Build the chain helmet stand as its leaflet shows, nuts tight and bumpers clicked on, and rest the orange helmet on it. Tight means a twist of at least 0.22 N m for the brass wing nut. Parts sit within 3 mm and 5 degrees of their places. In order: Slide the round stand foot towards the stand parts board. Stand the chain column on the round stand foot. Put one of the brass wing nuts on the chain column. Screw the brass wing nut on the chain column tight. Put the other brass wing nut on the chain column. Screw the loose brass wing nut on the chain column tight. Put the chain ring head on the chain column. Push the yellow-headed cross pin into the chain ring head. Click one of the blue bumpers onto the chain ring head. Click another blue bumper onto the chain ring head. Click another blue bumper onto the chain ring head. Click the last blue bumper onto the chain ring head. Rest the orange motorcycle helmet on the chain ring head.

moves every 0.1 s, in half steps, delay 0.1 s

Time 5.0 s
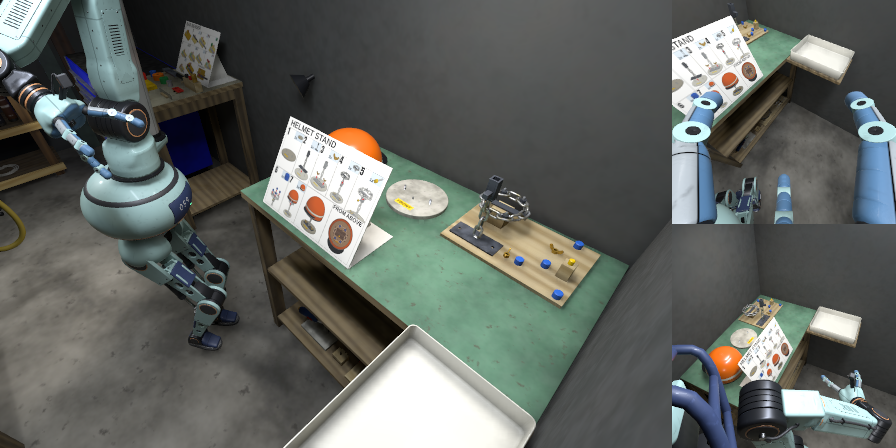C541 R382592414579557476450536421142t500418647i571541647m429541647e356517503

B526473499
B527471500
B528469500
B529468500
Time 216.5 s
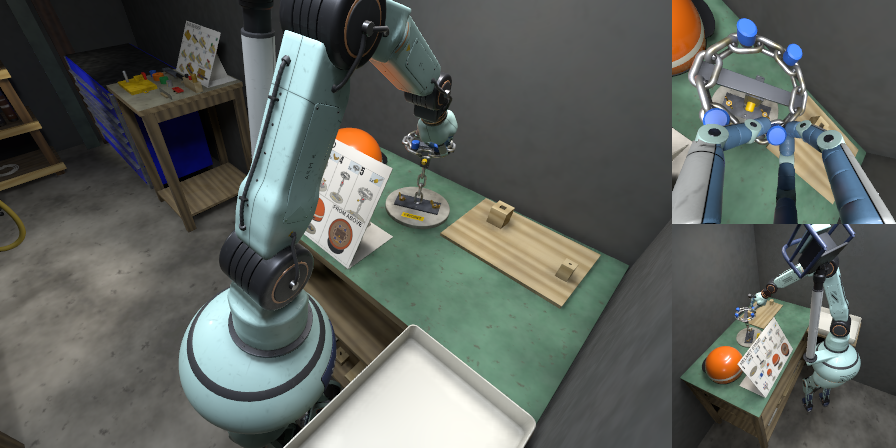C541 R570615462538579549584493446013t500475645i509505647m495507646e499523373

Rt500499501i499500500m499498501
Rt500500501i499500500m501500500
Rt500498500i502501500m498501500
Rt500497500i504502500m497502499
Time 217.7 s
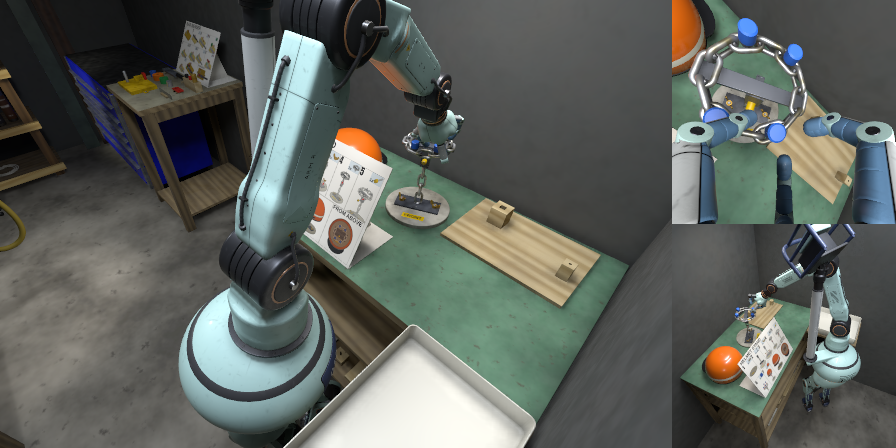C541 R570615462538579549584493446052t500460643i527516634m473516633e499523373

Rt500507491i500500499
Rt500506494
Rt500503497
hold
hold
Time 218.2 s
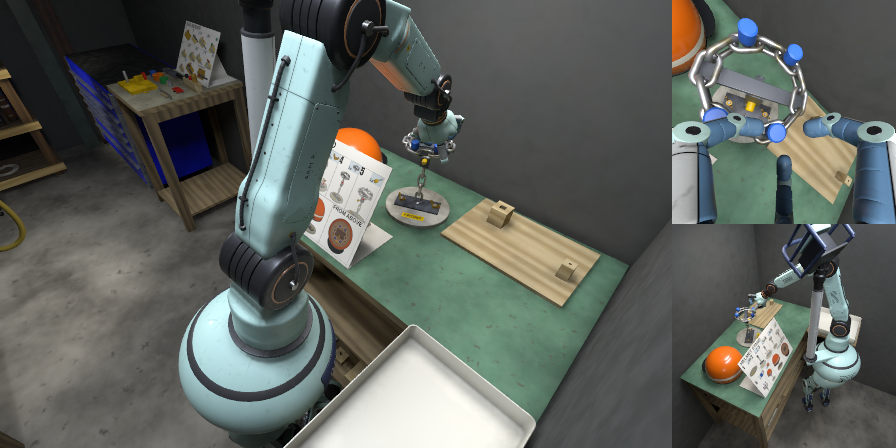C541 R570615462538579549584493446046t500469634i527515633m473516633e499523373

Rt500500499
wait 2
R498498499
R497498501
R499496502500502504500
R499492502499506508500
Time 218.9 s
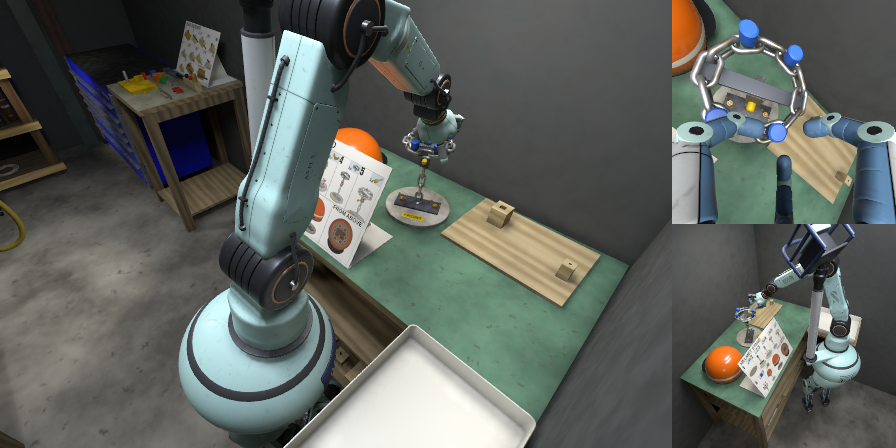C541 R570615463537579548584494446047t500469633i527515633m473516633e499523373

R499488502498512514500
R497486503497516518500
R498488504495520524500
R498488506495526528500
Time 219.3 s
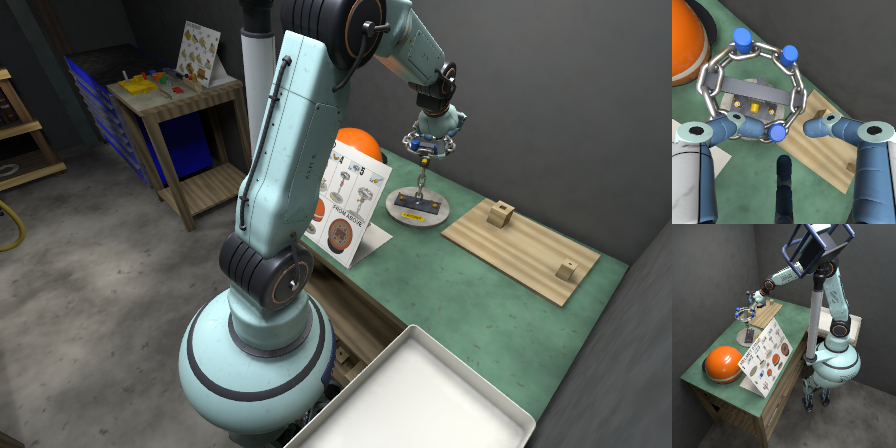C541 R569612463531585542577504436047t500469633i527515633m473516633e500524375

R498492506492530529500
R498496504490530530500
R500500504489530528500
R500502504487532525500
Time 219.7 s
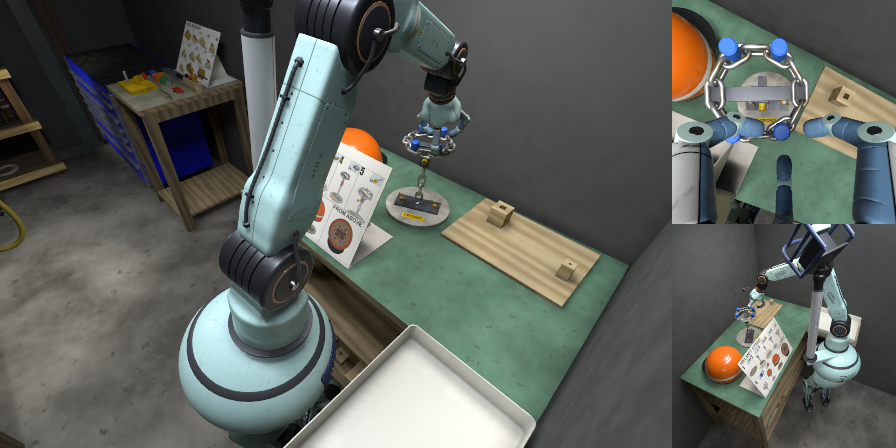C541 R568611463519594530558513420047t500469633i527515633m473516633e504527380

R500502504486534524500
R500502504482534523500
R500504504481532520500
R501504503482532518500
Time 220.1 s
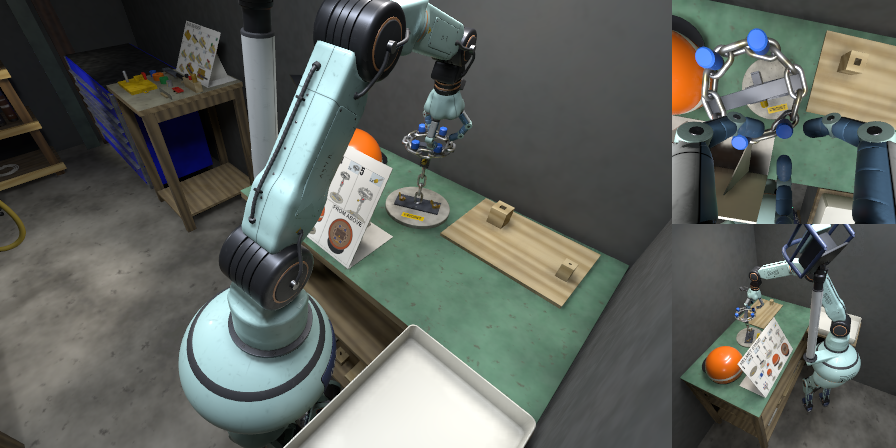C541 R568612464508599514534510406047t500469633i527515633m473516633e510533389

R501502503483528515500
R501502503485520509500
R499502502489514506500
R500502500494510504500
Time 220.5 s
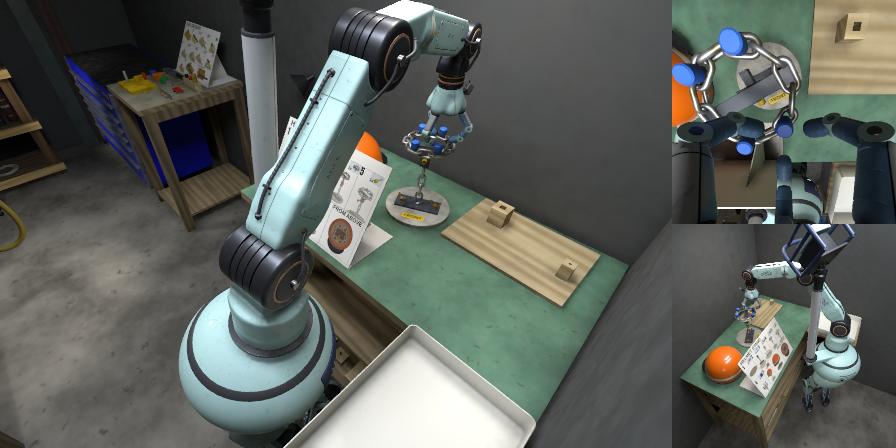C541 R568612464501600502517502401047t500469633i527515633m473516633e514539395

R500500500497506503500
hold
hold
hold
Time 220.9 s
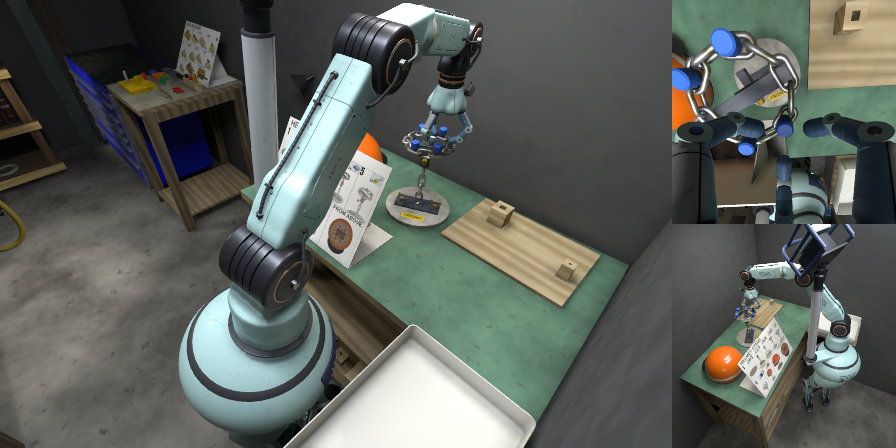C541 R568612464500600500514500401047t500469633i527515633m473516633e514540396

R503508499t500504500i496498500m504497500
R503514499500498500500
R502516501i496498500m504497500
R500514500t500505500i496498500m504498500
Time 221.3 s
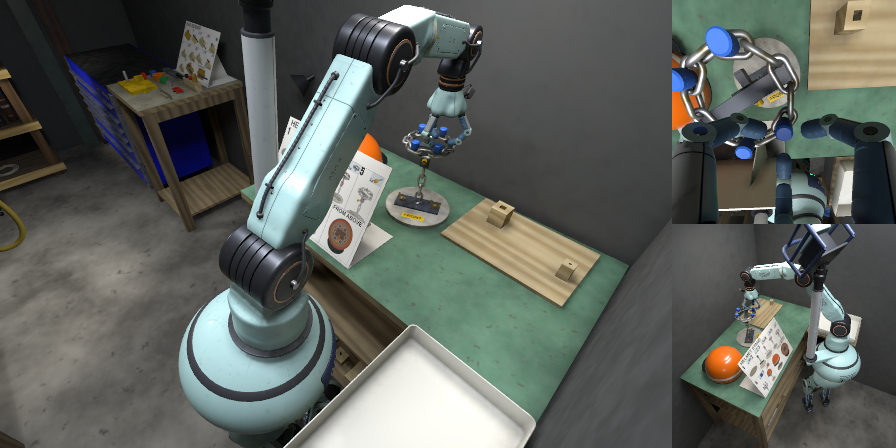C541 R568615464500600500515500401039t500472633i524514633m477513633e515541396

R500514500t500505498i495497497m505497497
R500512500t500503500i498499500m502499500
R500510500t500503498i494497497m506497497
R500506500t500500501i500500501m499501501
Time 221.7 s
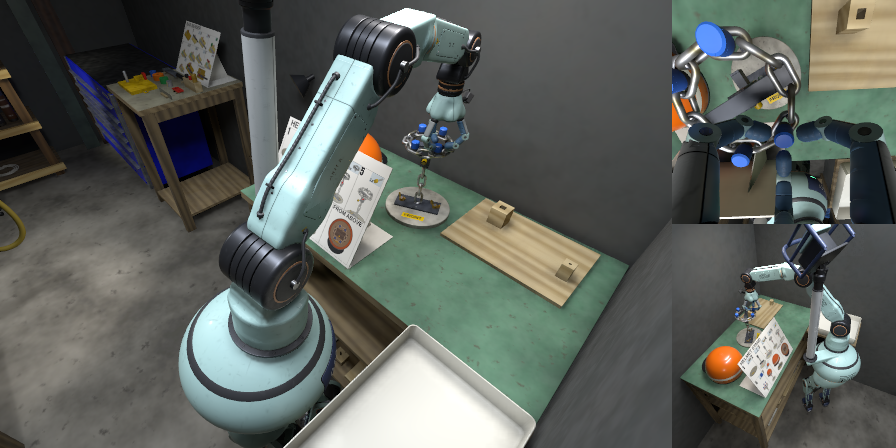C541 R568617464500600500515500401029t500477632i520511631m481511632e515541396

R500504500t500502499i496497498m504498498
Rt500499501i502501502m497502502
R500500500t500499501
hold
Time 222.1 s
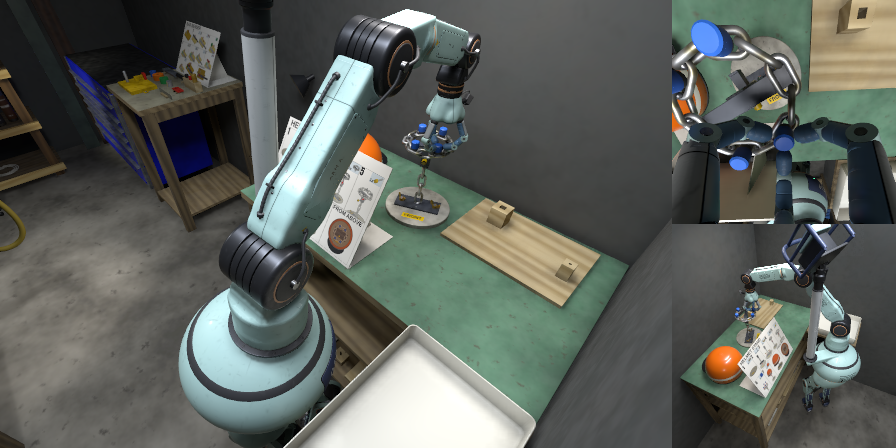C541 R568618464500600500515500401029t500477632i519511632m481511632e515541397

Rt500505501i496498501m504498501
Ri496498500m504497500
Rt500505500i495497500m505497500
Rt500504500i495497500m505497500
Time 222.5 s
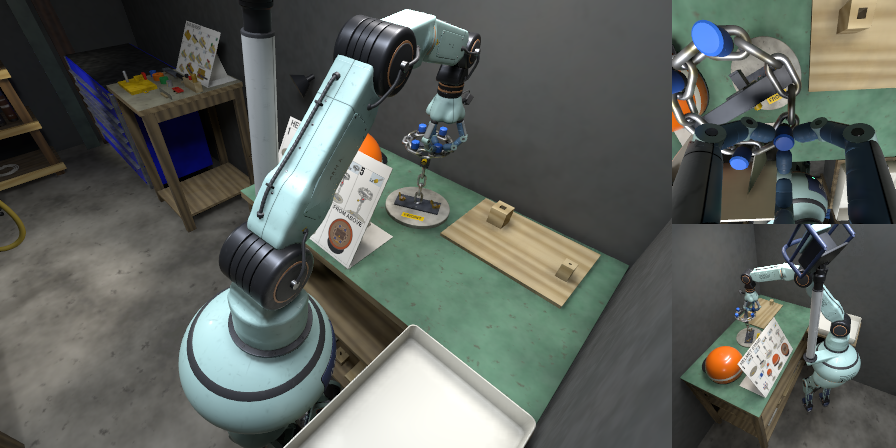C541 R568618464500600500515500401021t500482633i516509633m484509633e515541396

Rt500504500m505497500
Rt500502498i495497497m505497497
Rt500508493i487492489m513492489
Rt500514488i480488481m520489481
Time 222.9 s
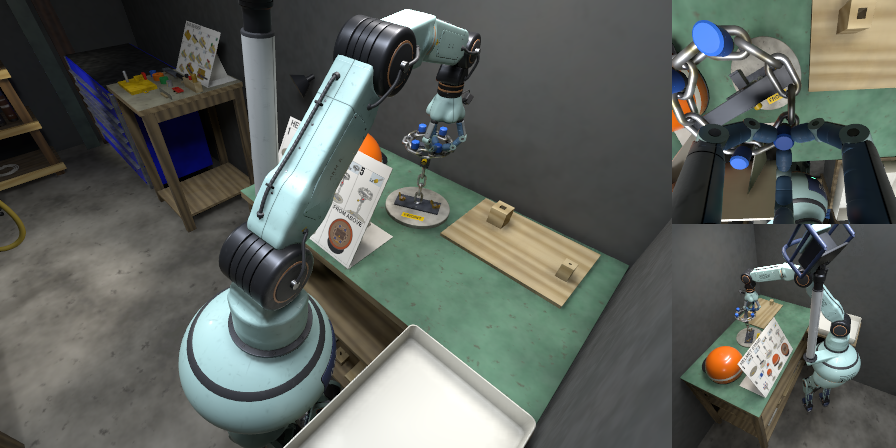C541 R568618464500600500515500401017t500483632i514508633m486508632e515541396

Rt500511492i484491487m516491487
hold
hold
R500506500
R500512500
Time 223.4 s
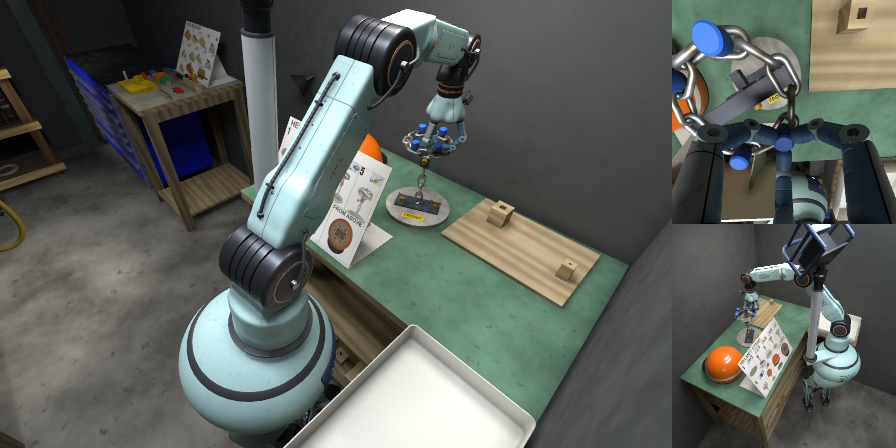C541 R568618464500600500515500401016t500484631i514508632m486508632e515541397

R500514500
R499518502t500512492i482490485m517491486
R499518502t500514491i480489483m519490484
Rt500515490i478487481m521488482
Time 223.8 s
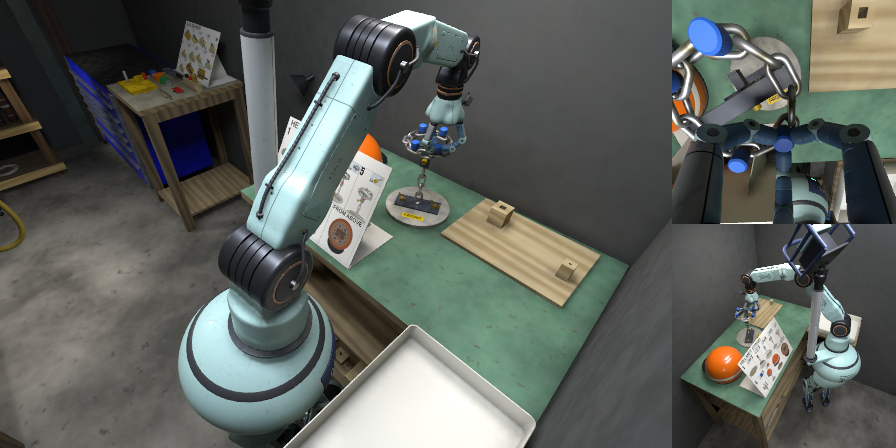C541 R568619464500600501515501401017t500484630i514508631m486508631e515541396

Rt500515491
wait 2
R501508503
R501500503
R501494503
R501488503
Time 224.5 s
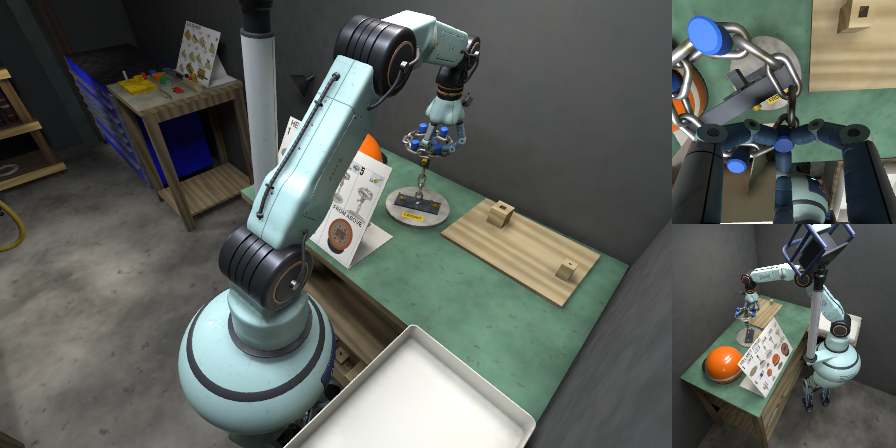C541 R568619464500600500515500401016t500484631i514508631m486508631e515541396

Rt500513491i480488483m520490484
Rt500514490i480487482m521489483
Rt500515489i479487480m522489481
hold
Rt500512492i483489486m518491487
Rt500504498i494496496m507497496
Rt500499500i501500500m499500500
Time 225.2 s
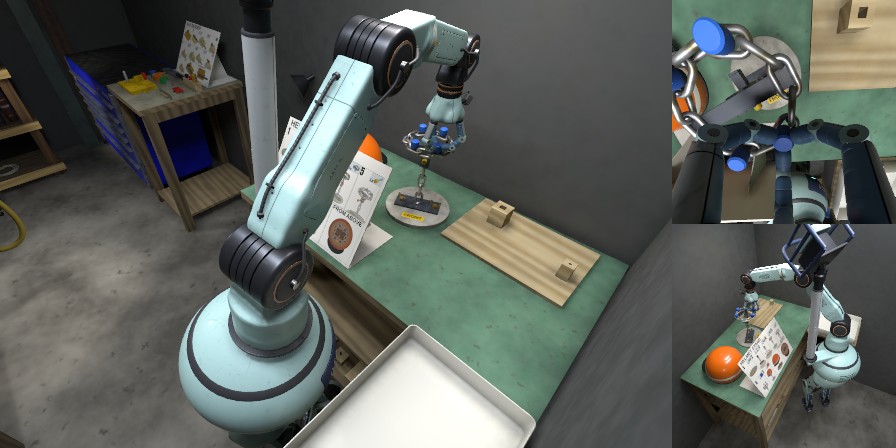C541 R568618464500600500515500401016t500484632i514508632m486507632e515541397

Rt500497500i503502500m497501500
Rt500495499i504502499m496502499
Rt500491500i508505500m493505499
Rt500493500i507504500
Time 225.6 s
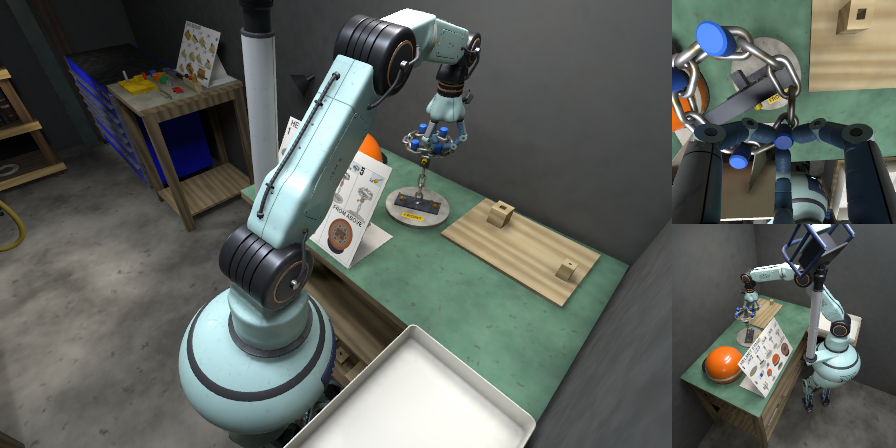C541 R568617464500600500515500401024t500479632i517510632m482509632e515541396

Rm496503501
hold
Rt500500501
hold
hold
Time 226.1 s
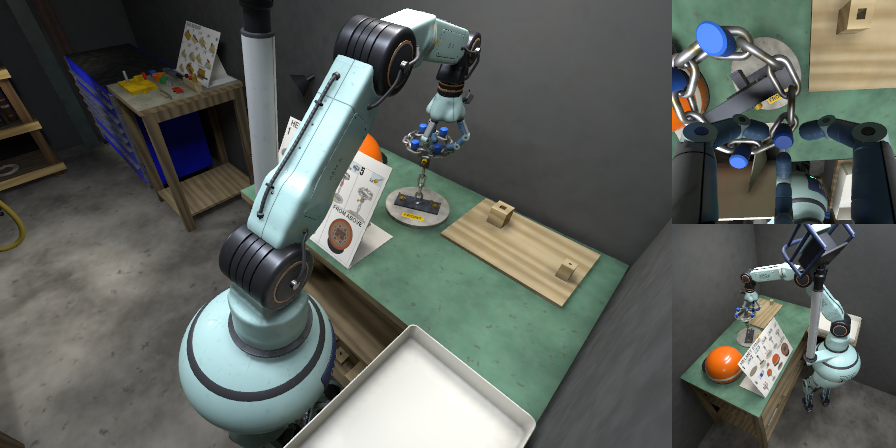C541 R568617464500600500515500401037t500474633i523514632m477513633e515541396

R500502500
R500500500
R500496500
R500482500
R500468500
R500456500
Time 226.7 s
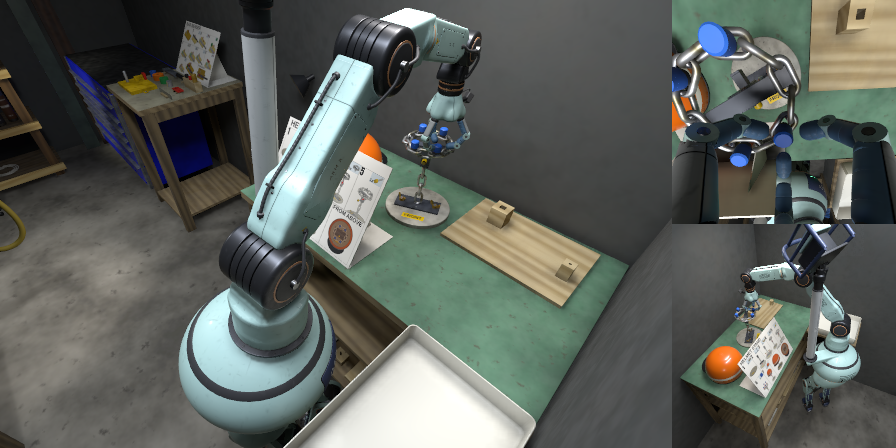C541 R568615464500600500515500401037t500474633i523514632m477513633e515540396

R500454500
R500458500
R500470500
R500484500
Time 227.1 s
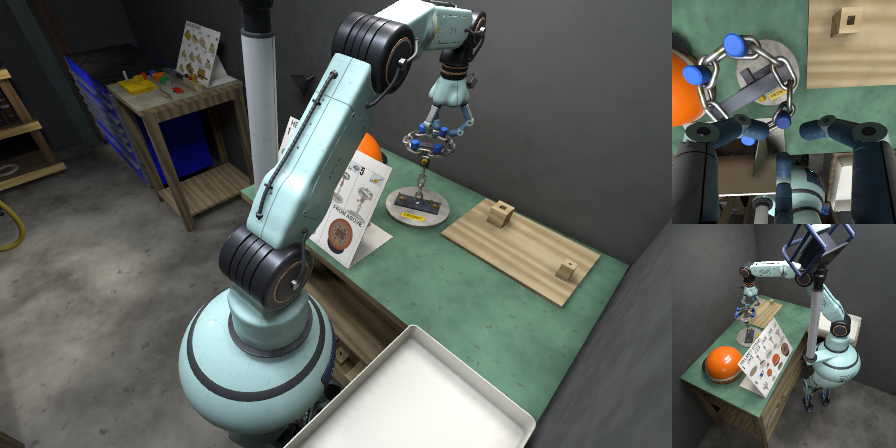C541 R568605464500600501515501401037t500474633i523514632m477513633e514540396

hold
hold
hold
hold
B497503502
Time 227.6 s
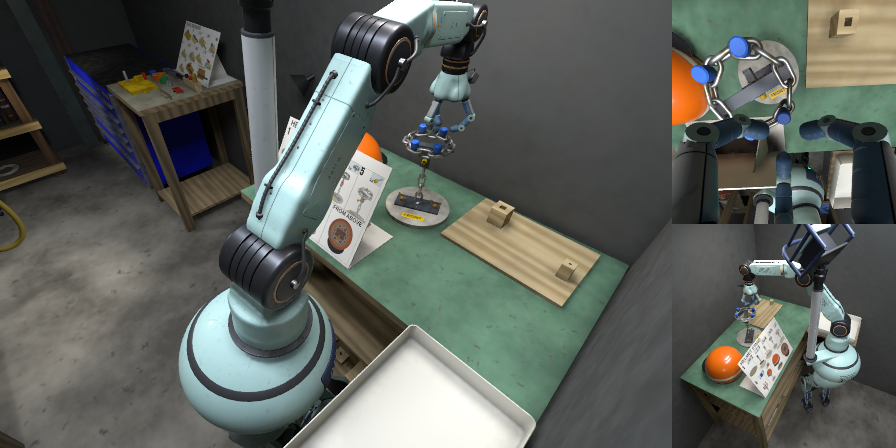C541 R568604464500600500515500401037t500474633i523514632m477513633e514540396

B492508506
B486514511
B480519516
B476523519
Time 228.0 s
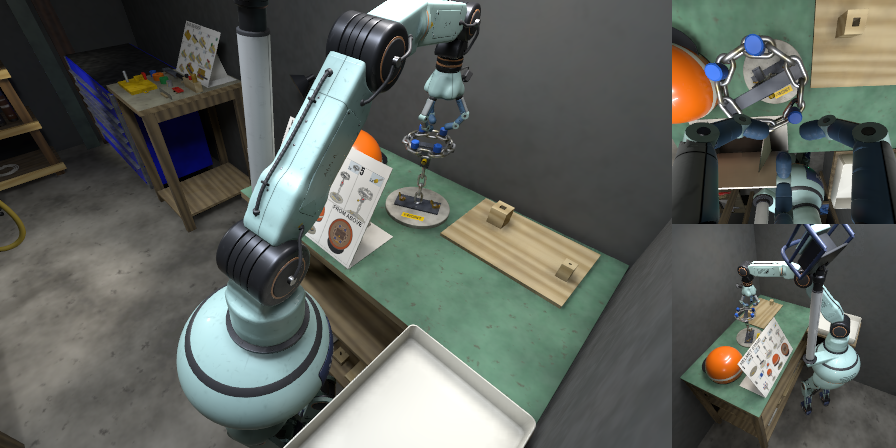C541 R562604471500600500517501401037t500474633i523514632m477513633e507540403

B472527522
B468530525
B465532527
B464533528
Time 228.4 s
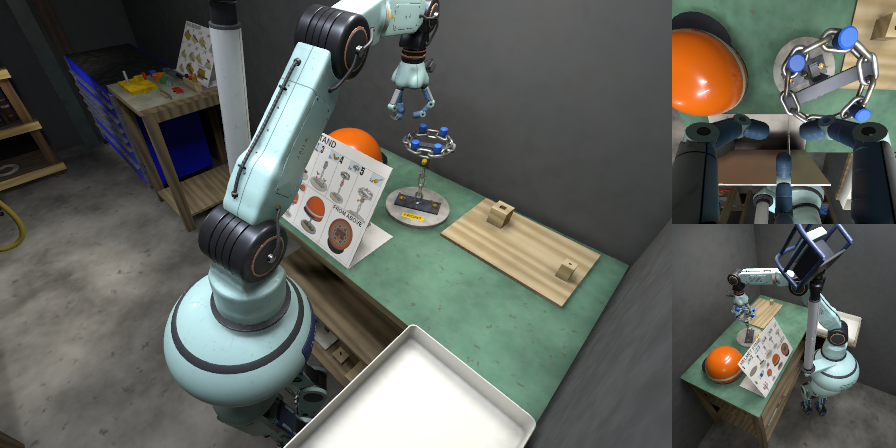C541 R541604490500600500524500403037t500474633i523514632m477513633e490540419

B464534529
B463535529
B465533528
B467531526
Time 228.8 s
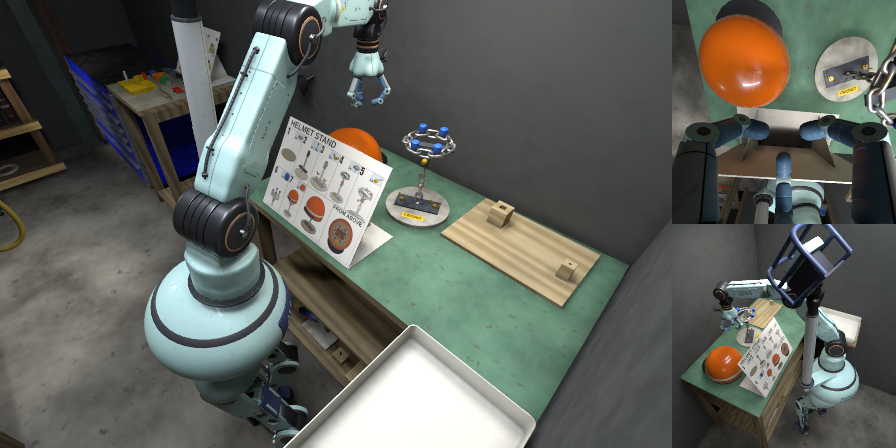C541 R513604512500600500533500405037t500474633i523514632m477513633e470540437

B470528524
B475524520
B479520517
B484515512
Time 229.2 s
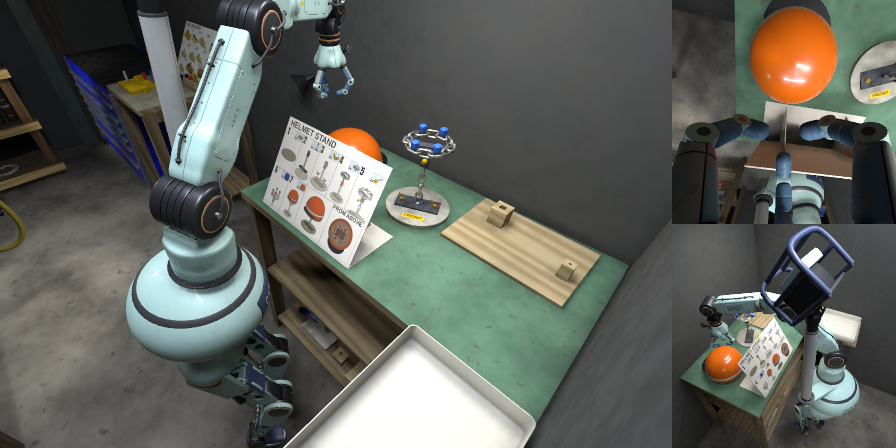C541 R490604527500600500539500408037t500474633i523514632m477513633e453540448

B490510508
hold
hold
hold
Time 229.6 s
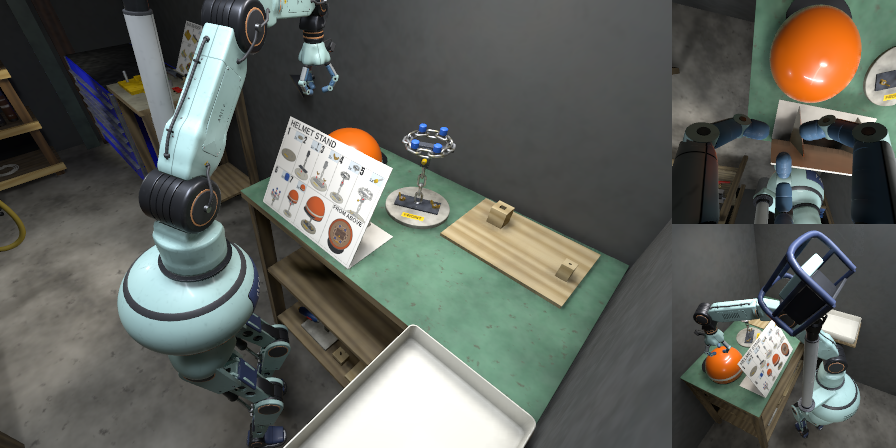C541 R483604531500600500541500409037t500474633i523514632m477513633e449540451

hold
hold
hold
hold
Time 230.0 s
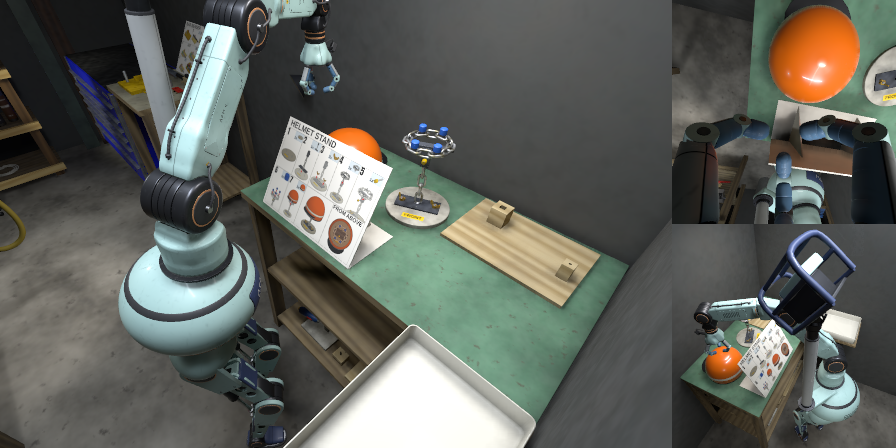C541 R483604531500600500541500409037t500474633i523514632m477513633e450540451

hold
R504504501
R509510502
R519516502
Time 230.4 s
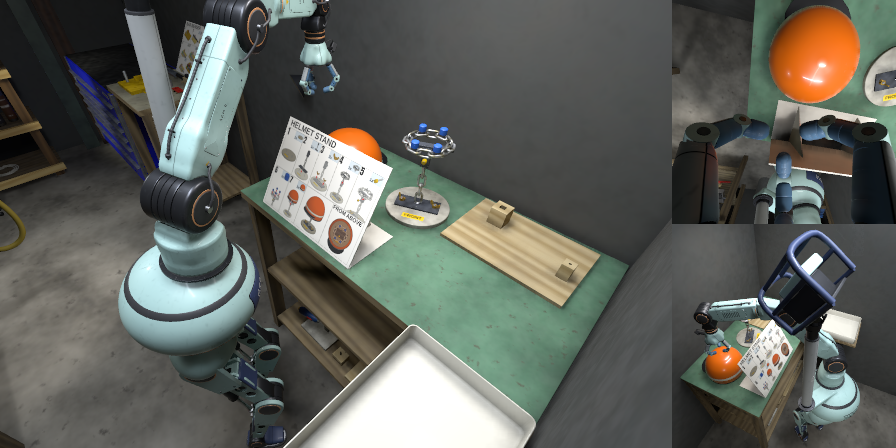C541 R484605531500600500541500409037t500474633i523514632m477513633e450540451

R528522504
R538532504500502500500
R543540506
R548544507500504500500
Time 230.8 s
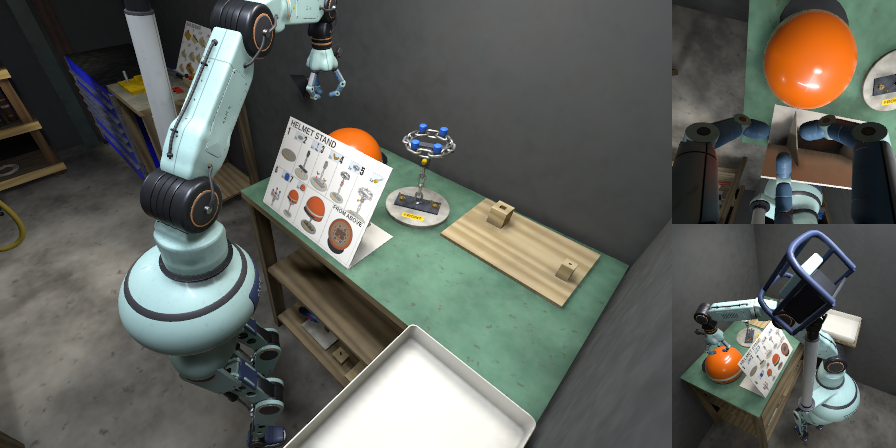C541 R491611532500600500540500408037t500474633i523514632m477513633e454545454

R549548505500508500500
R549550505501510498500
R546548506501510498500
R541544506500512500500
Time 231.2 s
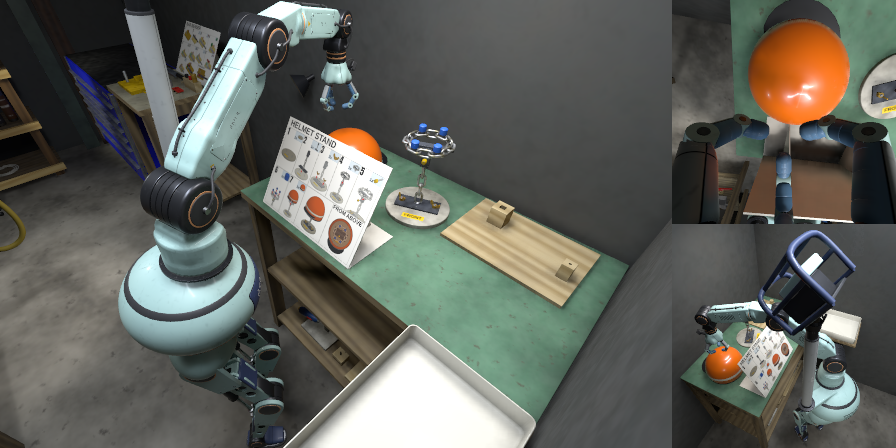C541 R501621534500600500535500406037t500474633i523514632m477513633e461553458

R535540504500512500500
R530534503501510498500
R523524503501508498500
R514516501
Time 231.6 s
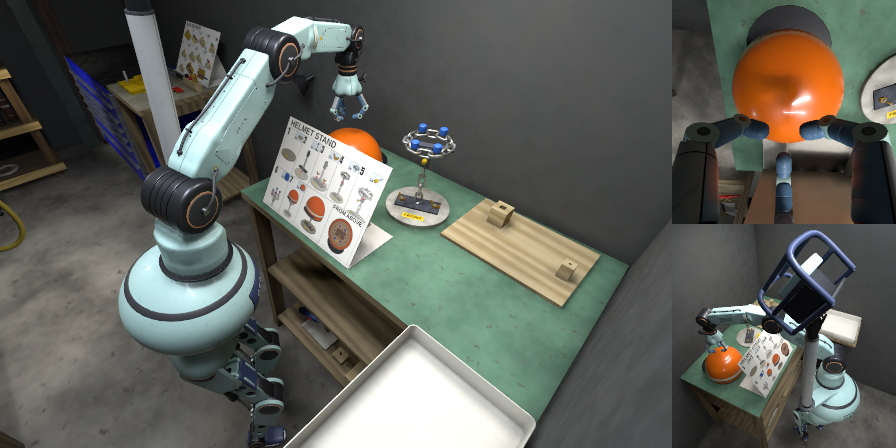C541 R509629535500600500527500404037t500474633i523514632m477513633e465559461

R509512502500502500500
R504504501500502500500
hold
hold
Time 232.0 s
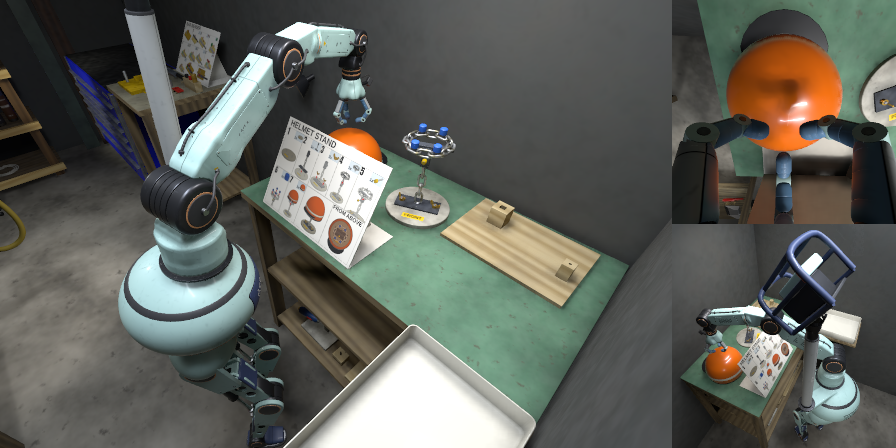C541 R510631535500600500525500403037t500474633i523514632m477513633e465561461

hold
Rt500497502i503501503m497502502
Rt500477509i519511511m481511510
Rt500447508i547527511m453527510
Rt500432496i559534499m441534499
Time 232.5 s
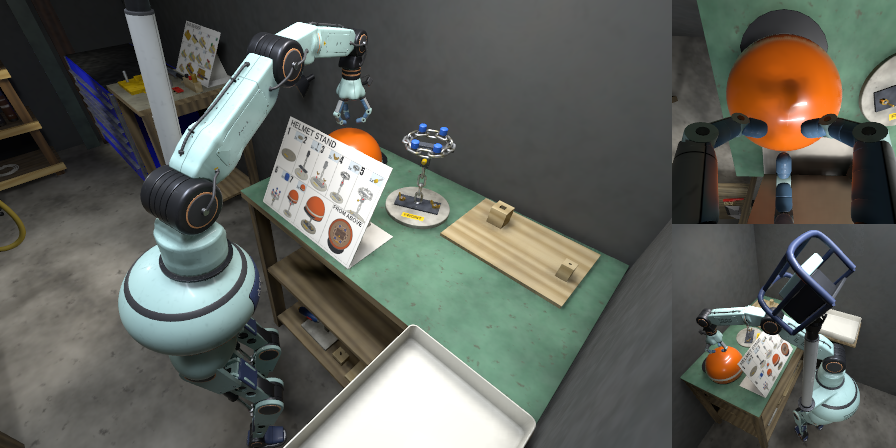C541 R510631535500600500525500403062t500460640i534520640m466519640e465561461

Rt500442485i550529487m450529487
Ri531518483m469518483
Rt500487491
hold
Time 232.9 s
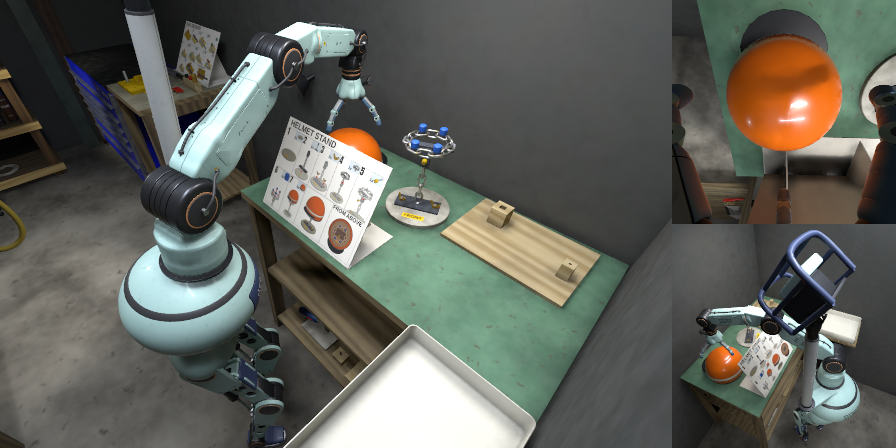C541 R510631535500600500525500403142t500393629i592553632m409552632e465561461

Rt500499499
R500510500
R500526500
R500544500
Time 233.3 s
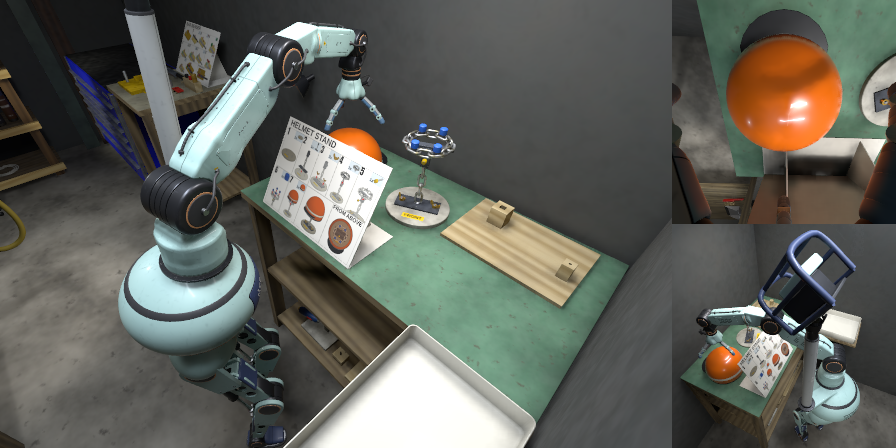C541 R510633535500600500525500403142t500391627i595555629m407553631e466561461

R500558500
R500564500m497502498
R500566500
R500560500
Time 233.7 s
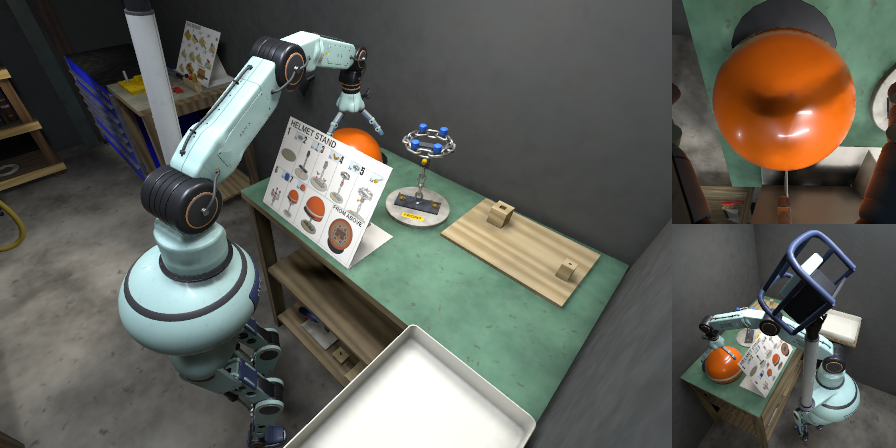C541 R510646535500600500525500403142t500391627i595555629m405555629e467565463

R500548500
R499534502
R500524500
R500514500
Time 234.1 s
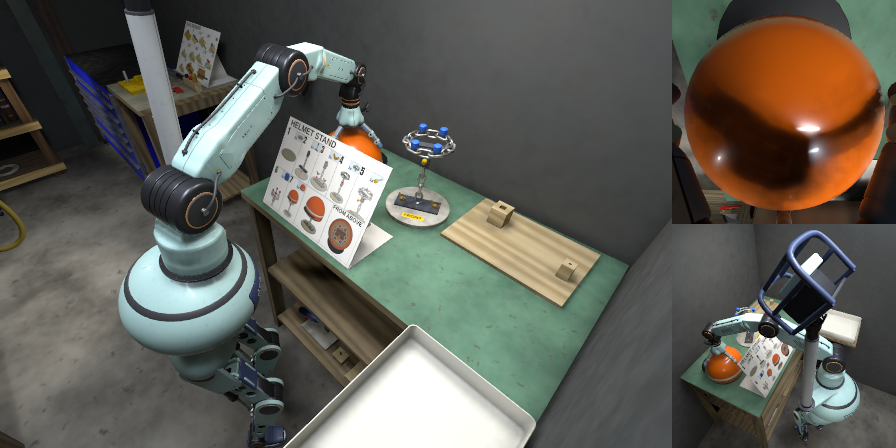C541 R510656535500600500525500403142t500391627i595555629m404555629e468568464

hold
Rm502499501
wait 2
Rt500505505
hold
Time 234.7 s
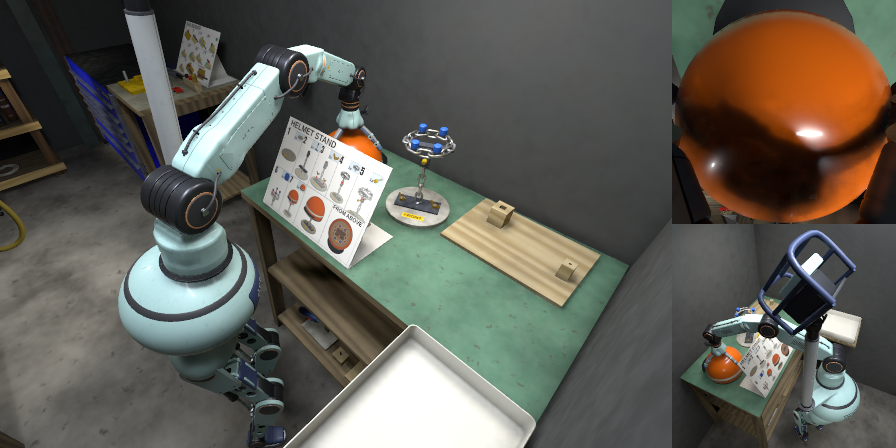C541 R510657535500600500525500403142t500392629i596555628m405555629e468568464

Rt500501500i499499501m501499501
Rt500503501i493496506m507496506
R502502501500496500500
R502502501500488500500i494497505
R502504501500476500500i496498504
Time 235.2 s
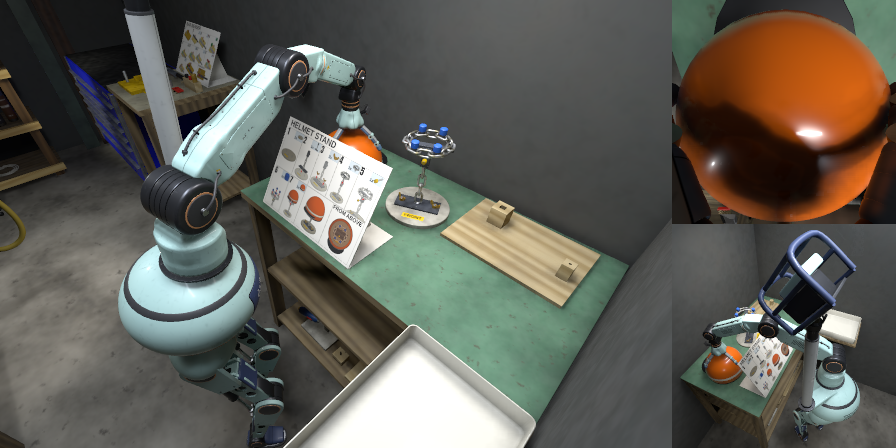C541 R510656535500600500528500404142t500393628i594555629m405553629e468568464

R500504500500466500500t500503503m507499506
R499504502500456500500i496497504m507499505
R500502503500446500500m505499503
R502502501500440500500i497497503
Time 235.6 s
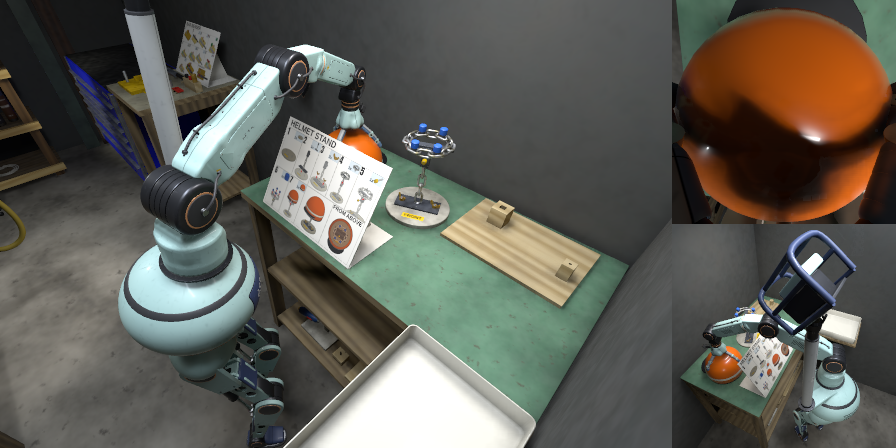C541 R510656535500600500556500417142t500394630i593555631m408553632e468568464

R500502500502438501500
R500504500502438501500i498496503
R500504500500438500500
R500502500500438500500
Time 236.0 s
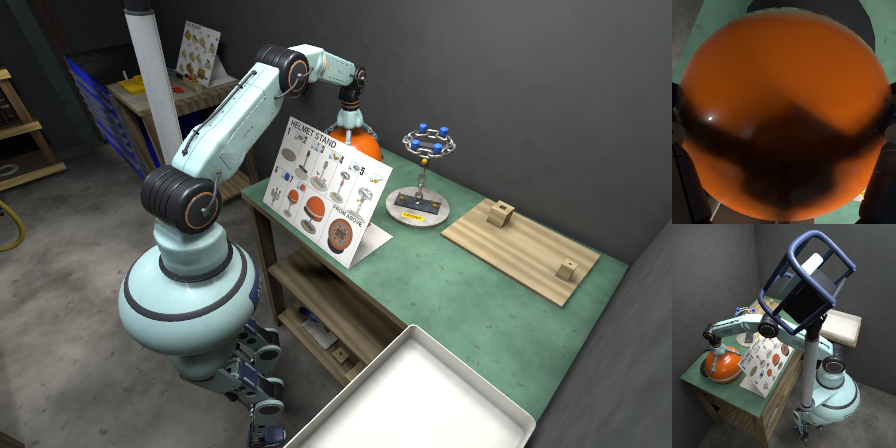C541 R510656535500600500587500451142t500393629i594554630m408553631e468568464

R500502500500438500500m503500502
R502504501502438501500t500503502
R502504501502438501500
R500502500500438500500
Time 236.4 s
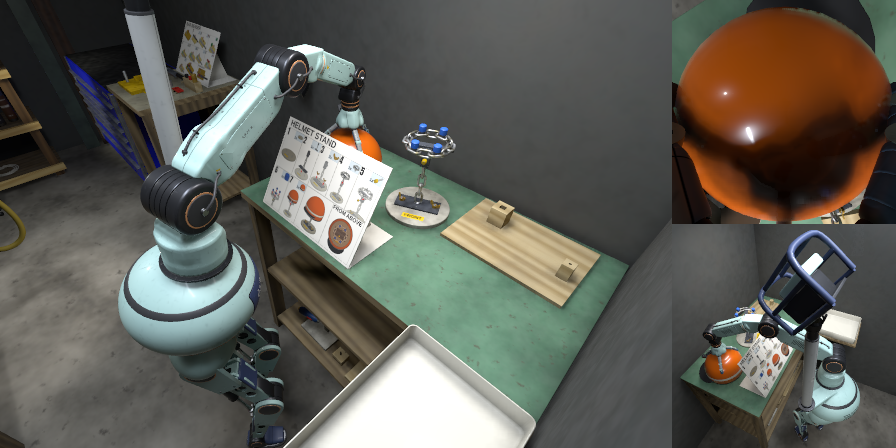C541 R510657535500600500600500495142t500393629i594554630m408553631e468567464

R500502500500440500500
R500502500500438500500
R502502501500438500500
R502502501500440503500
